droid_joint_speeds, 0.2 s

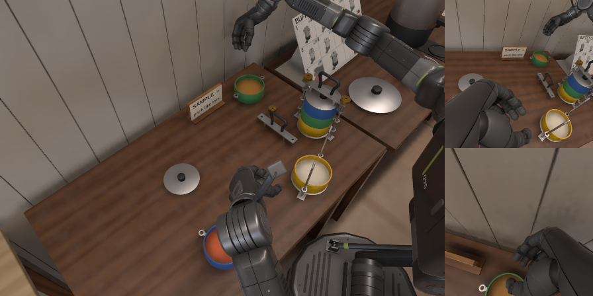R joints 87 52 -57 45 80 -77 35, 629 -487 185, 2 55 -83, 79 -52 -32, 26, tips 15 27 124, 21 67 125, 4 67 125, -12 68 122, -28 70 109. L joints 82 48 -58 103 114 -70 39, 425 72 271, -53 -54 -66, -80 57 17, 21, tips 15 -29 124, 21 -64 125, 4 -65 125, -13 -65 121, -28 -68 109. Torso joints 248. Base. Camera 423 439 883, 17 -56 -81, -96 -28 -1

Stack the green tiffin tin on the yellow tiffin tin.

[-0.34, 0.02, 0.06, 0.06, 0.04, 0.27, -0.03, 0.73, 0.000, 0.000, 0.000, 0.000, 0.000, 0.000, 0.000, 0.000, 0.000, 0.000, 0.000, 0.000, 0.000, 0.000, 0.000, 0.00, 0.00, 0.00, 0.00, 0.00, 0.00, 0.00, 0.79, 0.000, 0.000, 0.000, 0.000, 0.000, 0.000, 0.000, 0.000, 0.000, 0.000, 0.000, 0.000, 0.000, 0.000, 0.000, 0.000, 0.000, 0.000, 0.00]
